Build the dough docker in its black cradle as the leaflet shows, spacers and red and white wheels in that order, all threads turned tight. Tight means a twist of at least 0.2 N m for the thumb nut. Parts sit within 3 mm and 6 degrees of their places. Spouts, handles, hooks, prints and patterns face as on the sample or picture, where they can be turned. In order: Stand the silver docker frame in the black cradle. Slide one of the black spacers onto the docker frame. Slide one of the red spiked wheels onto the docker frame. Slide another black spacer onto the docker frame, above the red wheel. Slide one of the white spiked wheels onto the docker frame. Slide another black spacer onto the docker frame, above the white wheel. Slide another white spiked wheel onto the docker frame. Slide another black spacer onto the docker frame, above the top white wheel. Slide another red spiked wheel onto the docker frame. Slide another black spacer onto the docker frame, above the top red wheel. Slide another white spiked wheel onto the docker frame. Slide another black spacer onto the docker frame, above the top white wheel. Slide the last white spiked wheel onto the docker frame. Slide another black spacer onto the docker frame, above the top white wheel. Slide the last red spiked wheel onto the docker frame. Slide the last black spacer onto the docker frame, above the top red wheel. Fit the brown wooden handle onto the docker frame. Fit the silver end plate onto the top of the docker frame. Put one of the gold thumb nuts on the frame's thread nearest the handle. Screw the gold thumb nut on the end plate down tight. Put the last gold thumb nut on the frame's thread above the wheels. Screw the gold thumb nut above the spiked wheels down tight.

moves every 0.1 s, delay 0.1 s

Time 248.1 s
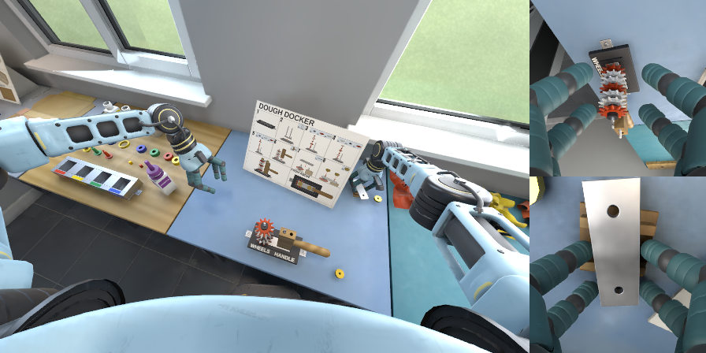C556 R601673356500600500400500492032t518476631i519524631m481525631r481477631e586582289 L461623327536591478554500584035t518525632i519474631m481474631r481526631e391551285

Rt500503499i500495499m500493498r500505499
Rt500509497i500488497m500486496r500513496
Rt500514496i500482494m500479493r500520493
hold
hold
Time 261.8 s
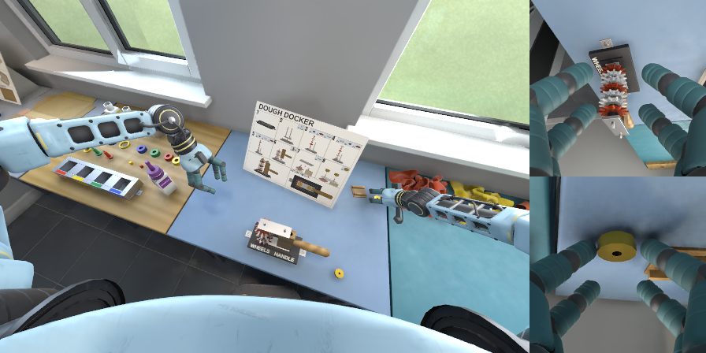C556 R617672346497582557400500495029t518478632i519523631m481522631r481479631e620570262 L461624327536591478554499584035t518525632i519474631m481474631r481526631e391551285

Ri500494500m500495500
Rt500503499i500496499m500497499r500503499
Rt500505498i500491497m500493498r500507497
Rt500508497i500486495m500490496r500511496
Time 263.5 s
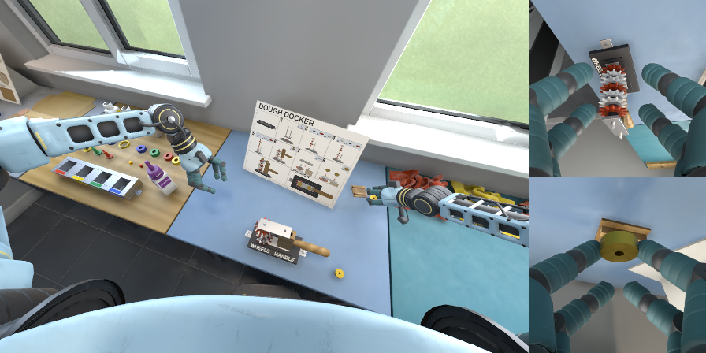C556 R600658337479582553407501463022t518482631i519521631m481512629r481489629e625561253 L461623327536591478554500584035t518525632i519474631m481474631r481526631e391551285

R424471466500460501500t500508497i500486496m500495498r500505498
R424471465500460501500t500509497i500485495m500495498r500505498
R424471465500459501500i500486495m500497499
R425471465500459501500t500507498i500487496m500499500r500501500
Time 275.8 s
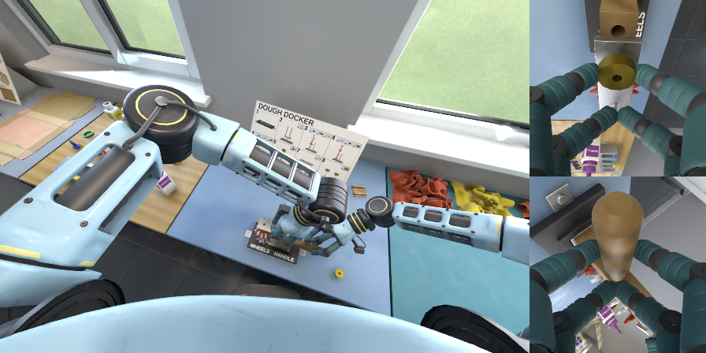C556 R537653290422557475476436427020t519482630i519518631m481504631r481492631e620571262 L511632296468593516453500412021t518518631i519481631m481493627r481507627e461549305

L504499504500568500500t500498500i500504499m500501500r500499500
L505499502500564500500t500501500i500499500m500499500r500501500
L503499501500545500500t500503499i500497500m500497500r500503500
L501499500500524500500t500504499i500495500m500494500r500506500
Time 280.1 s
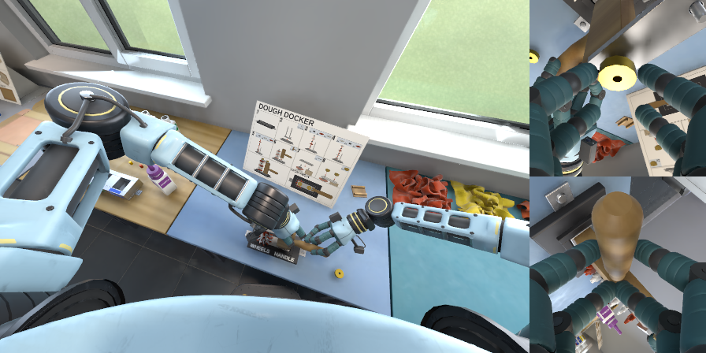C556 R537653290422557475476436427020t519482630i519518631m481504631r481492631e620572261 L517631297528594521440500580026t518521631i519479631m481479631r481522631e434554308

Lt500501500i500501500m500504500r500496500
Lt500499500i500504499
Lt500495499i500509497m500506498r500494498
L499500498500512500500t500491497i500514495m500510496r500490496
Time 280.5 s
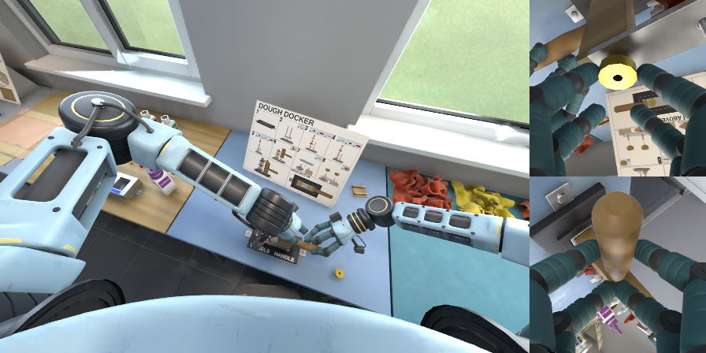C556 R537653290422557475476436427020t519482630i519518631m481504631r481492631e620571261 L517631297527593523434500575025t518521631i519480631m481483631r481518631e435554308

L500500496500535500500
L500500494500554500500t500491497i500515495m500508497r500492497e486480498
L500499493500565500500m500504499r500496499
L499499492500568499500t500492498
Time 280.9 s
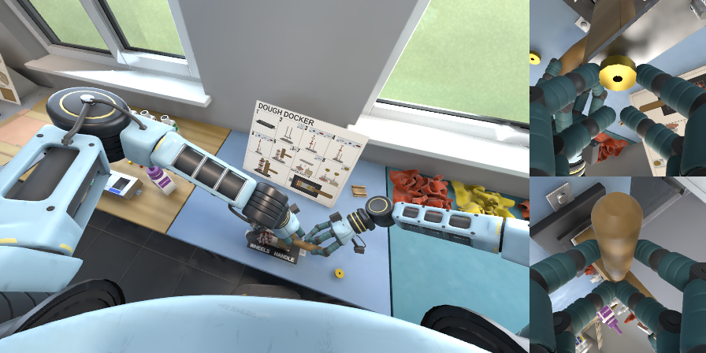C556 R537653290422557475476436427020t519482630i519518631m481504631r481492631e620571261 L518632295534594510472500596022t518519630i519481631m481493627r481508627e431549307

L498499493500569499500
L497499494500569499500
L495499494499569499500
L494500494499569499500
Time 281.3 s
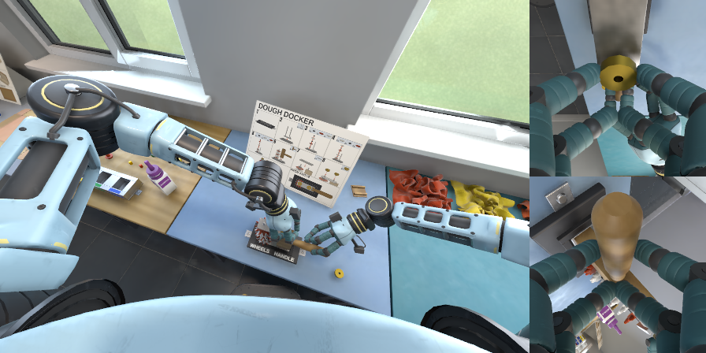C556 R537653290422557475476436427020t519482630i519518631m481504631r481492631e620572261 L517632293530594482552500586022t518519631i519481631m481493627r481508627e431550308

L493499494499569499500
L492499495500569499500
L492499497500569499500
L492500498500569500500
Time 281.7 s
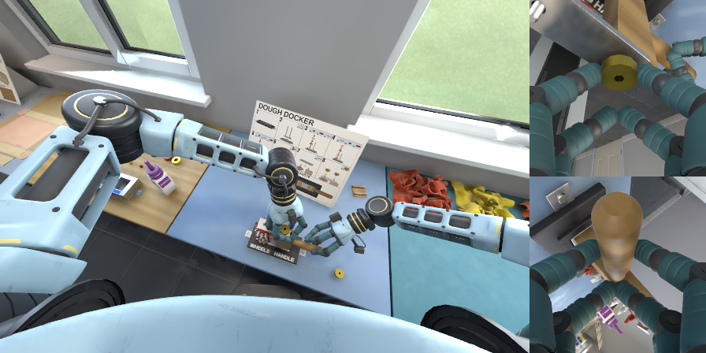C556 R537653290422557475476436427020t519482630i519518631m481504631r481492631e620571261 L515631291507593465598500519022t518520631i519482631m481493627r481508627e440555308

L492500500500569500500
L492500501500569500500i500513496
L493499503500569500500
L494499504500569500500e529490495
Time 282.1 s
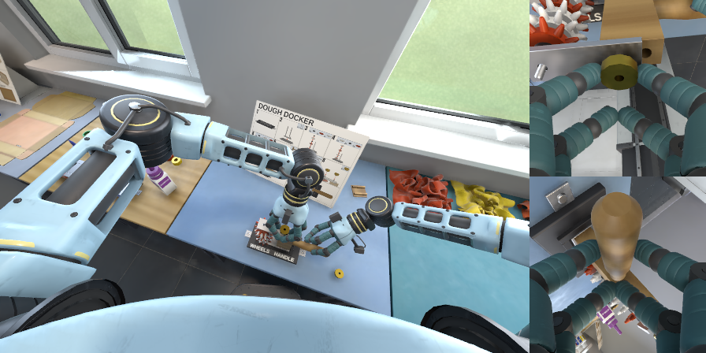C556 R537653290422557475476436427020t519482630i519518631m481504631r481492631e620571261 L512631291479593471580500440022t518520631i519482631m481493627r481508627e452555307

L495500505500569500500
L496500506500569500500
L497500506500569500500
L499500506500569500500
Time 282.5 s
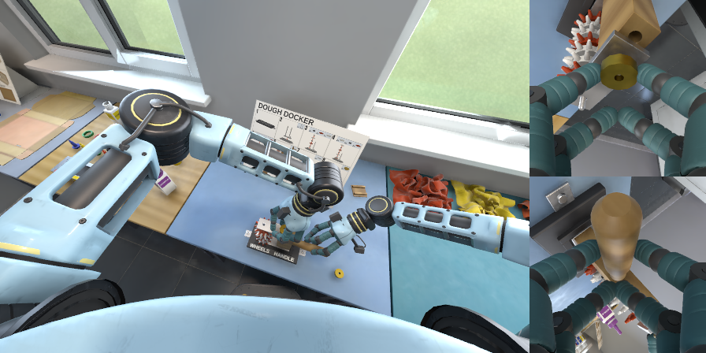C556 R537653290422557475476436427020t519482630i519518631m481504631r481492631e619571261 L510631294465593497508500400022t519520631i519482631m481493627r481508627e459551306

L500500506500569500500
L502500505500568500500t500495499i500507498
L503499504500568500500t500501500i500501500m500501500r500501500
Lt500503500i500498500m500498500r500502500
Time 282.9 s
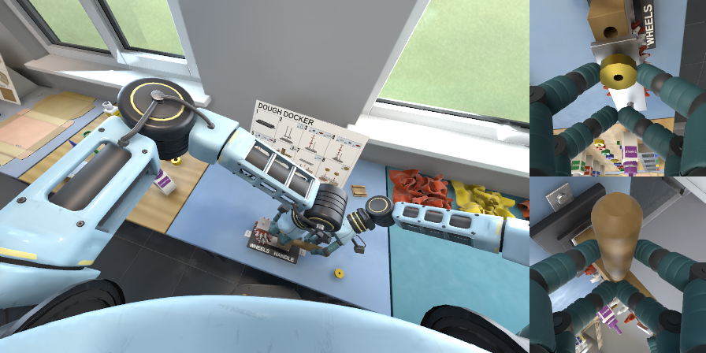C556 R537653290422557475477436427020t519482630i519518631m481504631r481492631e619571261 L511631297474593524432500427022t519520631i519481631m481493627r481508627e460546306

L498500499500500500500t500505500i500497499m500495500r500504500
L496500496500460500500t500507500i500494499m500487502r500511502
L495500494500439500500t500503500i500494499m500486503r500513503
L496499493500433500500t500501500i500496500m500488503r500512503
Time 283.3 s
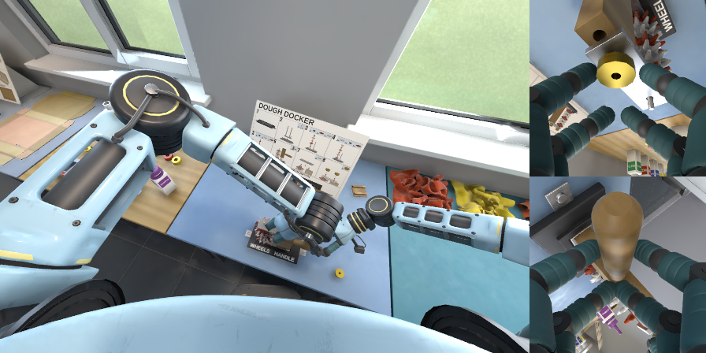C556 R537653290422557475476436427020t519482630i519518631m481504631r481492631e620571261 L511631297473593523434500425033t519526631i519476631m481486628r481514628e461548306

L496498492500432500500i500499500m500492502r500508502
L498497492500432500500m500495501r500505501
L499496492500432500500
L501495492500431500500
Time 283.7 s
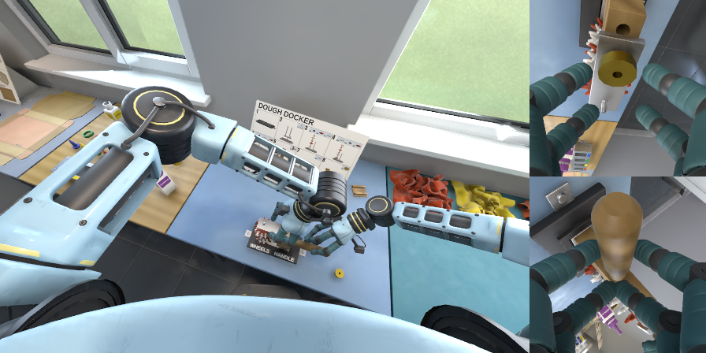C556 R537653290422557475476436427020t519482630i519518631m481504631r481492631e620571261 L510630294464593496511499401036t519526631i519474631m481476631r481524631e458553306

L502496493500431500500e477504505
L503498494500432500500m500499500r500501500
L504499495500432501500
L505499496500432501500
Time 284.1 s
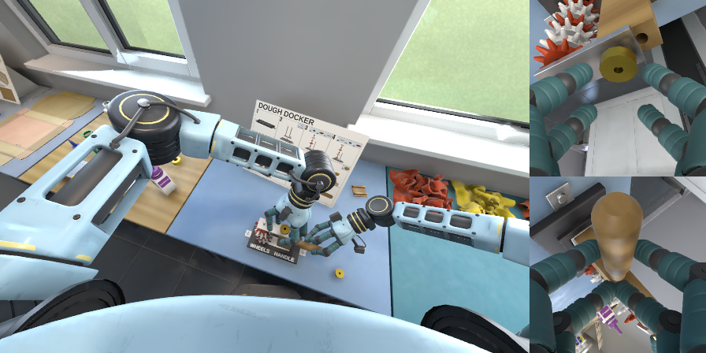C556 R537652290422557475476436427020t519482630i519518631m481504631r481492631e620571261 L512629291479593471581500441035t519526631i519474631m481475631r481525631e449554308

L506499497500431500500
L506500499500431500500
L505500501500432500500
L505499502499432500500
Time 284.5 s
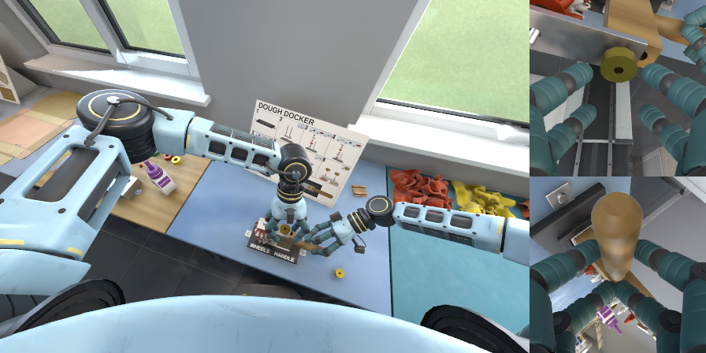C556 R537652290422557475476436427020t519482630i519518631m481504631r481492631e620571261 L515629291507594465598500521035t519526631i519474631m481474631r481526631e437553308

L505499503500432500500
L504499504500431500500
L503499504500431499500
L501500505499431499500
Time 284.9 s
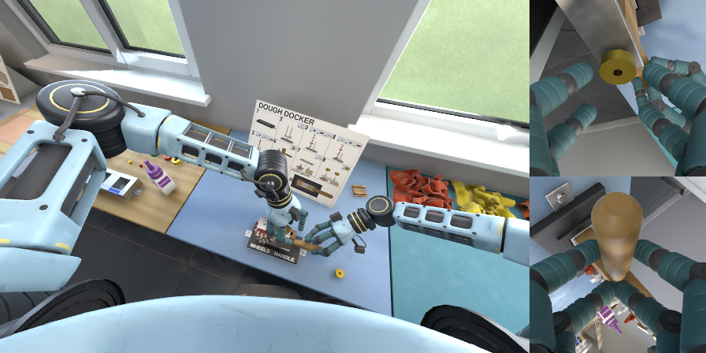C556 R537652290422557475476436427020t519482630i519518631m481504631r481492631e620571261 L518629293530594483551500586035t519526631i519474631m481474631r481526631e431547307

L500501505499432499500
L498503505499432499500t500496500i500504500m500504500r500496500
L498504505500431499500
L498503505501443499500t500496500i500504500m500504500r500496500
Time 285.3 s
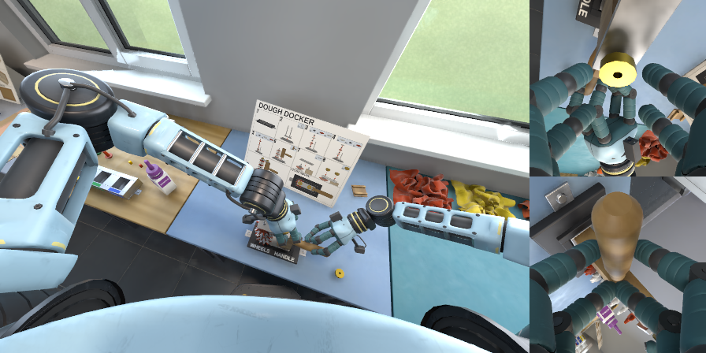C556 R537652290422557475476436427020t519482630i519518631m481504631r481492631e620571261 L518630295533594509471500596032t519524631i519476631m481476631r481524631e432549308

L499501503501465499500t500496500i500504500m500504500r500496500
L499500501t500496500i500504500m500504500r500496500
Lt500496500i500504500m500504500r500496500
L498500499500499500500t500499500i500502500m500502500r500499500
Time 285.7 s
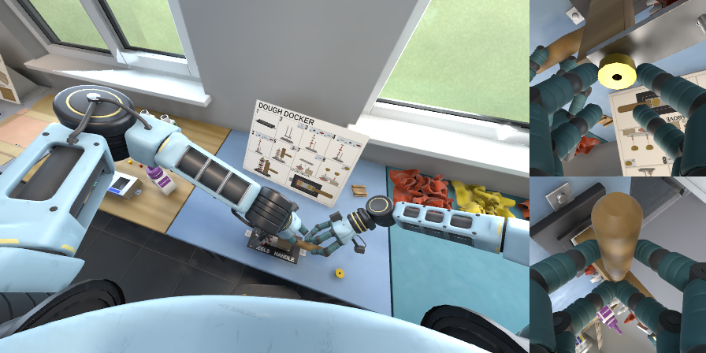C556 R537652290422557475476436427020t519482630i519518631m481504631r481492631e620571261 L517631297528593523436500577024t519520631i519479631m481481631r481519631e435552308

Lt500496498i500507497m500506498r500495498
Lt500493497i500512495m500510496r500490496
L499500498500512500500t500492497i500513495m500510496
L500500495500535500500t500492498i500513496r500492498
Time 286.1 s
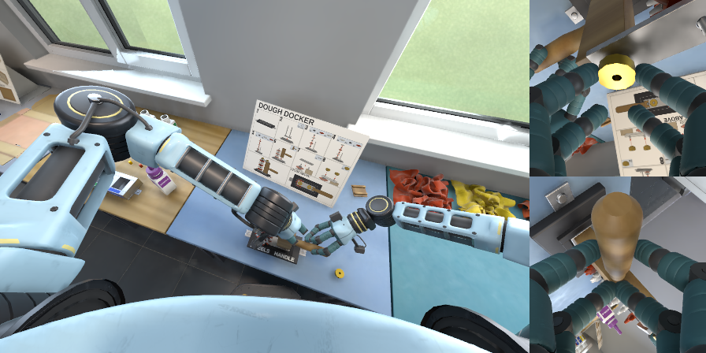C556 R537652290422557475476436427020t519482630i519518631m481504631r481492631e620571261 L517631297527593523436500577022t519518630i519480630m481488628r481513628e434552308

L501500493500554500500
L500499493500565500500m500502500r500498500e489481498
L499499492500568499500e494484499
L498499493500569499500e498494500
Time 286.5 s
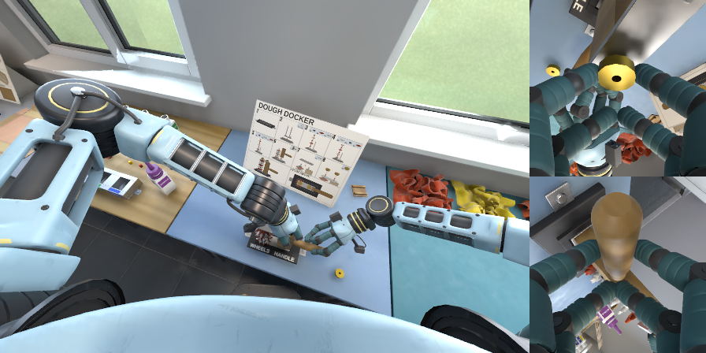C556 R537653290422557475476436427020t519482630i519518631m481504631r481492631e620571261 L518631294535594502494500600021t519518630i519480630m481492627r481508627e431547307

L496500494500569499500
L495500493499569499500
L494499494499569499500
L492499494499569500500
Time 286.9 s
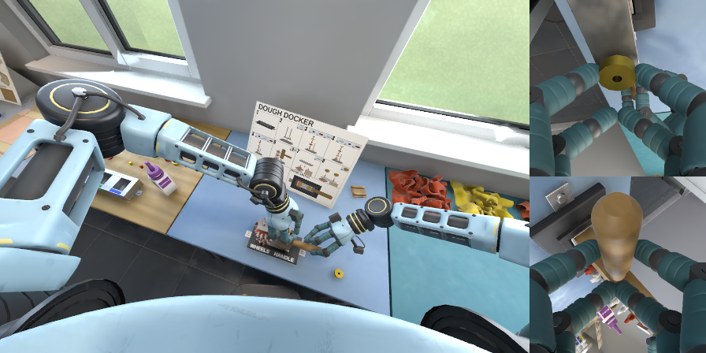C556 R537654290422557475477436427020t519482630i519518631m481504631r481492631e619572262 L517633292525594476569500572021t519518631i519481630m481493627r481508627e433552308

L491499496499569500500
L491500497499569500500
L491500498499569500500
L491500500500569500500
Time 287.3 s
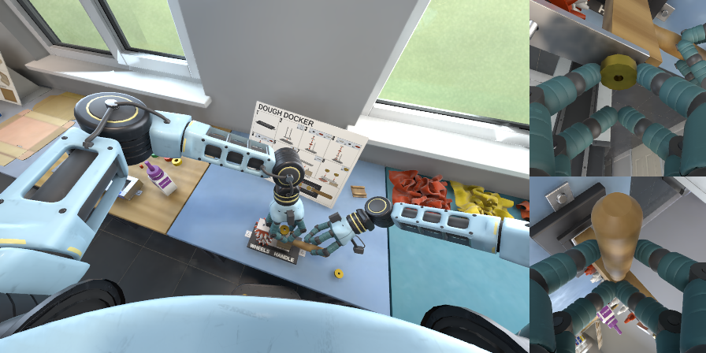C556 R537654290422557475476436427020t519482630i519518631m481504631r481492631e619572261 L514633291499593464600500497021t519519631i519482630m481493627r481508627e444556308

L492499501500569500500
L493499503500569500500
L494500504500569500500
L495500505500569500500
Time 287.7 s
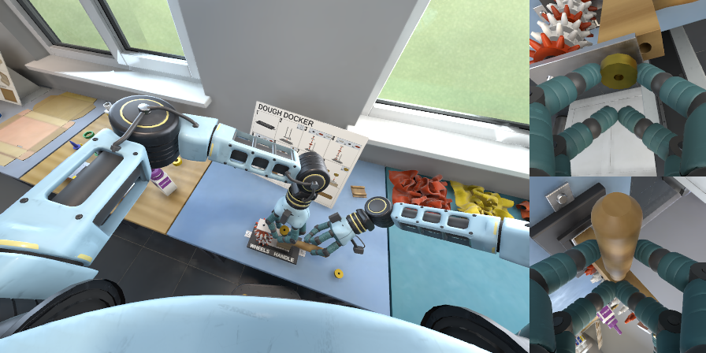C556 R537654290422557475476436427020t519482630i519518631m481504631r481492631e619572261 L511632292472593477564500423021t519519631i519482630m481493627r481508627e455555307

L496500506500569500500
L498500506500568500500
L499499506500568500500
L500499506500569500500
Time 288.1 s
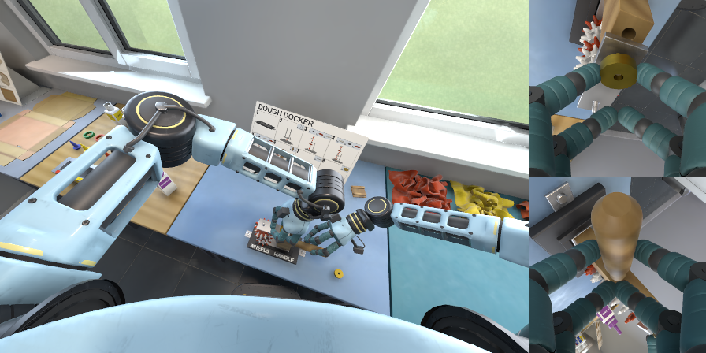C556 R537654290422557475477436427020t519482630i519518631m481504631r481492631e619572262 L510633295465593505486500401021t519519631i519481630m481493627r481508627e460552306

L502500505500569500500t500495499i500506499
L503500504500569500500t500501500i500501500
L502500502500544500500t500503500i500499500m500498500r500502500
L498500499500500500500t500505500i500497499m500495500r500505500
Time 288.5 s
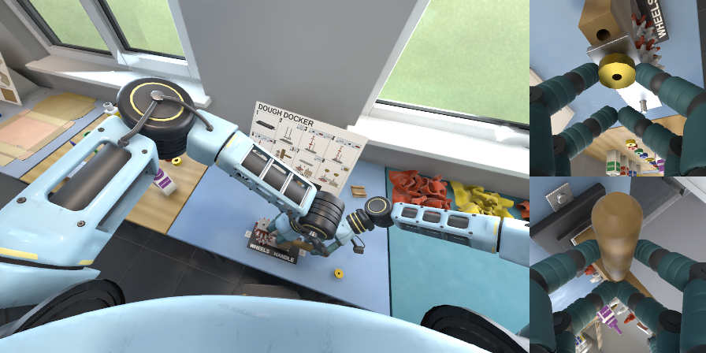C556 R537654290422557475476436427020t519482630i519518631m481504631r481492631e619572262 L512633298479593529418500443023t519519631i519480631m481493627r481508627e459546306

L496500496500460499500t500507500i500494500m500488502r500512502
L495500494500439499500t500504500i500493500m500487503r500513503
L496499493500433500500i500496500m500488503r500512503e504513499
L496498492500431500500i500499500m500492502r500508502
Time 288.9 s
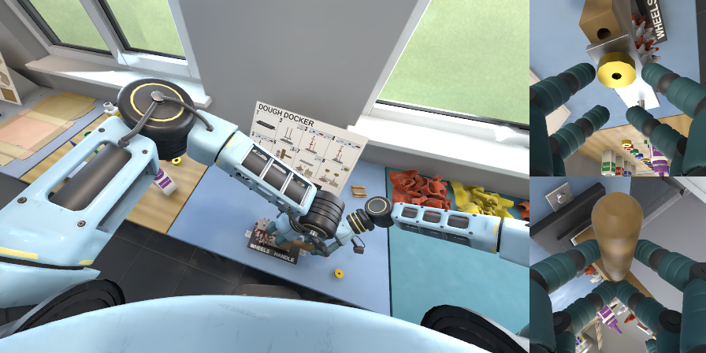C556 R537654290422557475476436427020t519482630i519518631m481504631r481492631e619572261 L511633296469594518449500414035t519526631i519474631m481482629r481519629e461550306

L498496492500431500500i500501500m500495501r500505501
L499495492500431500500
L500495492500432500500m500498500
L502496493500432500500
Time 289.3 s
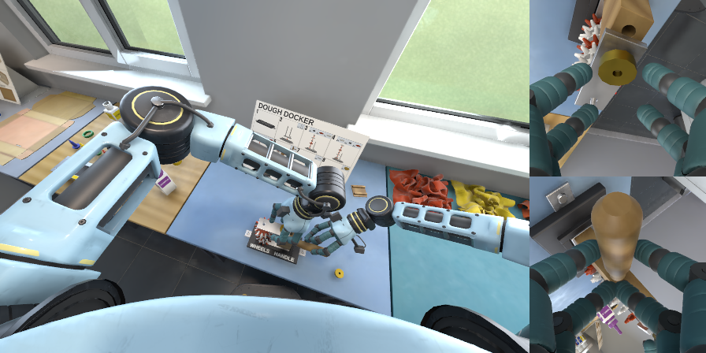C556 R537653290422557475476436427020t519482630i519518631m481504631r481492631e620571261 L510630293466593489530500405035t519526631i519474631m481476631r481525631e456552307

L503498494500432500500r500501500
L504499495500432500500
L505500496499432500500
L506500497499431500500
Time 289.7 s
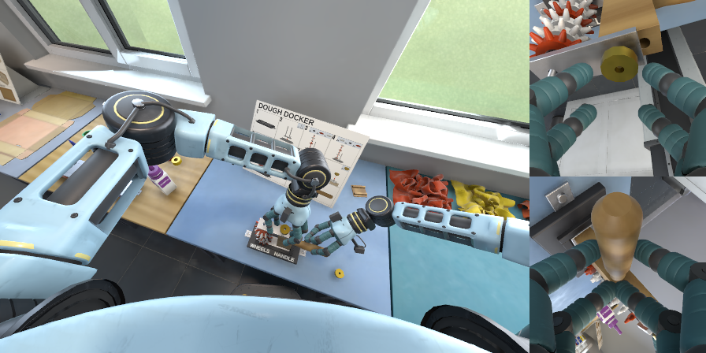C556 R537653290422557475476436427020t519482630i519518631m481504631r481492631e620571261 L513630291485594468591500458035t519526631i519474631m481475631r481526631e446555308

L506499499499431500500e467494501
L506499500500431500500e468489500
L505499502500431500500
L505499503500432500500
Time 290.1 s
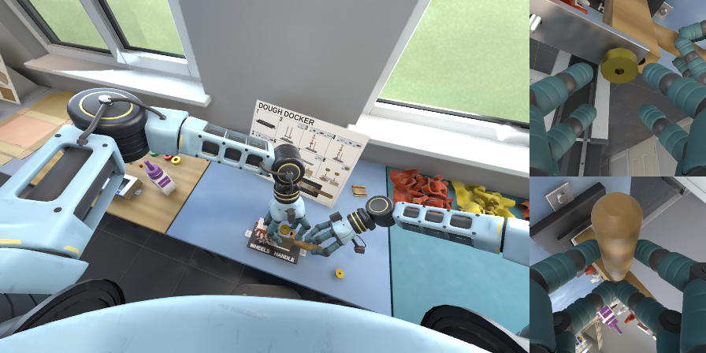C556 R537653290422557475476436427020t519482630i519518631m481504631r481492631e620571261 L516630291514594468592500539035t519526631i519474631m481474631r481526631e435551308

L503499504499432500500
L503499504499431500500
L501500505499431499500
L500501505500431499500
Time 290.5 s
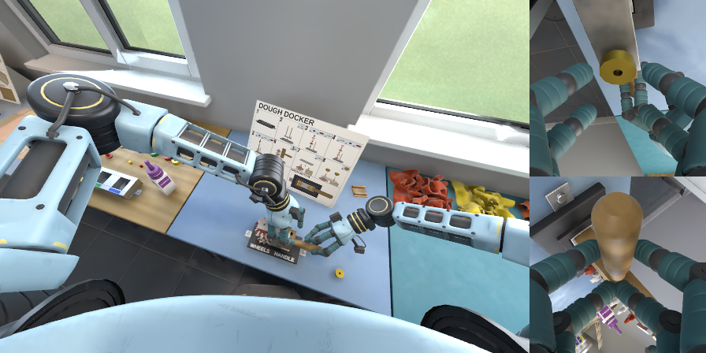C556 R537653290422557475476436427020t519482630i519518631m481504631r481492631e620571261 L518630293533594489533500594035t519526631i519474631m481474631r481526631e431545307

L499503505500431499500t500495500i500505500m500504500r500495500
L498504505500431499500
L498503505500443499500t500495500
L499501503500465499500t500495500i500505500m500504500r500496500
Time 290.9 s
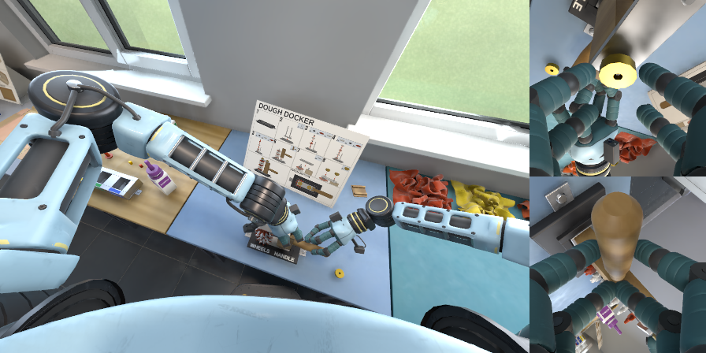C556 R537653290422557475476436427020t519482630i519518631m481504631r481492631e620571261 L518631296531594516454500589027t519521631i519478631m481477631r481522631e434550308

Li500505500r500496500
Lt499500500i500499500m500504500r500496500
Lt500498499i500502499m500501500r500499500
L499500499t500495498i500508497m500505498r500495498
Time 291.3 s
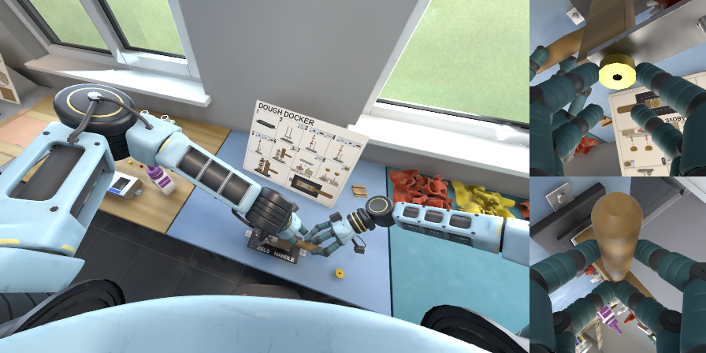C556 R537653290422557475476436427020t519482630i519518631m481504631r481492631e620571261 L517631297528594522436500577024t519520631i519479631m481481631r481518631e435552308

L499500498500513500500t500491497i500513496m500509497r500490496
L500500495500537500500t500491497i500514496m500510497r500489496
L500500493500558500500
L500499492500569499500r500497499
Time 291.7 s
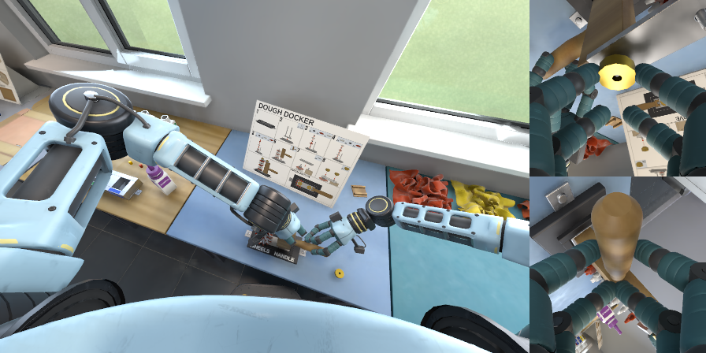C556 R537653290422557475476436427020t519482630i519518631m481504631r481492631e620571261 L518632296532594515458500591021t519518630i519481631m481489628r481509627e432549307

L499499492500572499500
L498499493500573499500
L496499493500574499500
L494499493499574499500
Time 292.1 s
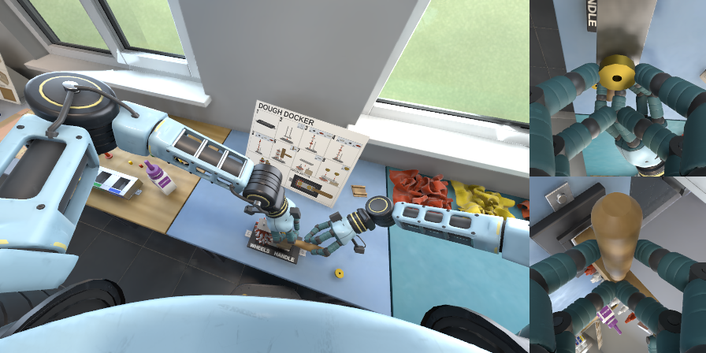C556 R537653290422557475476436427020t519482630i519518631m481504631r481492631e620571261 L518632293531594485542500591021t519518630i519481631m481492627r481507627e431549307

L493499493499574499500
L492499495499574499500
L491500496499574499500
L491499498500574499500e537505499
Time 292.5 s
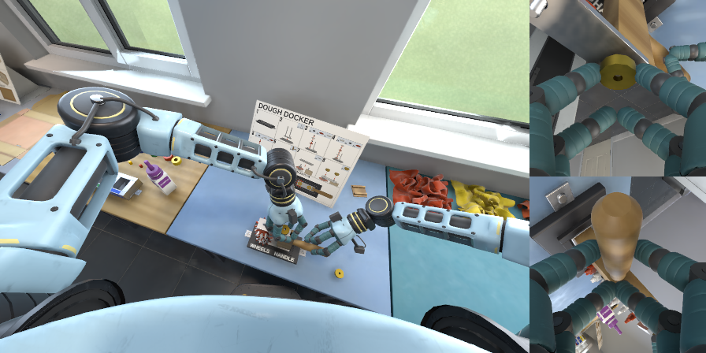C556 R537653290422557475476436427020t519482630i519518631m481504631r481492631e620571261 L515631291508593465597500525021t519519631i519481631m481492627r481507627e440555308

L491499500500574500500e540500498
L492500502500573500500e538497496
L493500503500573500500e534496495
L494499504500573500500e531492494
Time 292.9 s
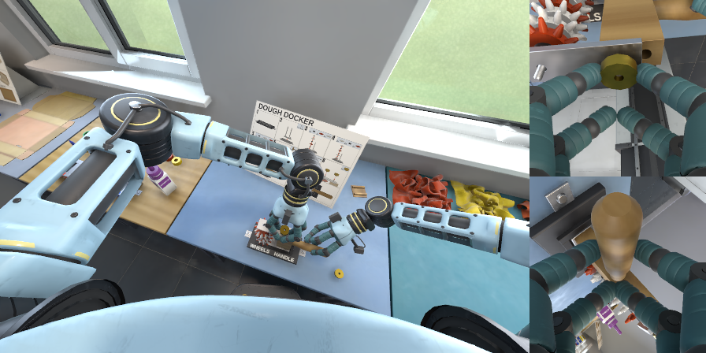C556 R537653290422557475476436427020t519482630i519518631m481504631r481492631e620571261 L512631291478593471580500440021t519519631i519482631m481492627r481507627e453554307

L495499505500574500500
L496499506500574500500
L498499507500573500500
L499499506500573500500
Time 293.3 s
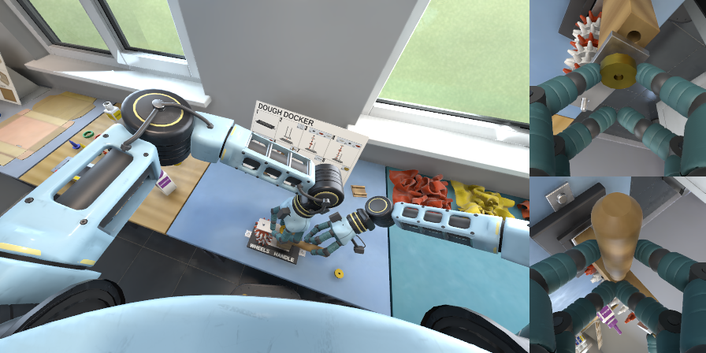C556 R537653290422557475477436427020t519482630i519518631m481504631r481492631e619572261 L510632294464593499503500400021t519519631i519482631m481492627r481507627e460551306

L501499506500573500500t500495499i500506498
L503500505500573500500t500501500i500501500
L501500503500547500500t500503500i500498500m500498500r500502500
L498499499500500500500t500505500i500497500m500495501r500505501
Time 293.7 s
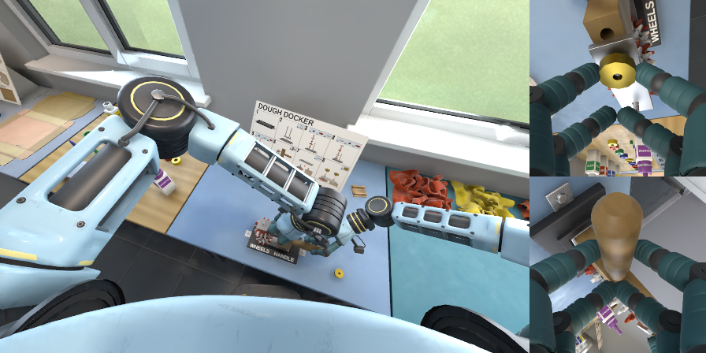C556 R537653290422557475476436427020t519482630i519518631m481504631r481492631e619572261 L512632297476593527425500433023t519520631i519480631m481492627r481507627e460546306

L496499496500458499500t500507500i500494500m500489502r500512502
L496500493500436500500t500504501i500494500m500487503r500513503
L497499492500429500500i500496500m500489503r500512503
L497498491500428500500i500499500m500492502r500508502
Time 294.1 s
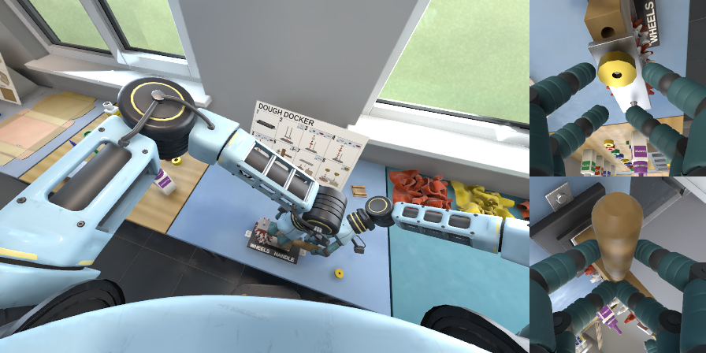C556 R537653290422557475476436427020t519482630i519518631m481504631r481492631e620572261 L511632296467593514462500408035t519526631i519474631m481481630r481518629e461550306

L498497491500428500500r500505501
L499496492500428500500r500503501e481507505
L502496493500428500500m500498500
L504496494500428500500
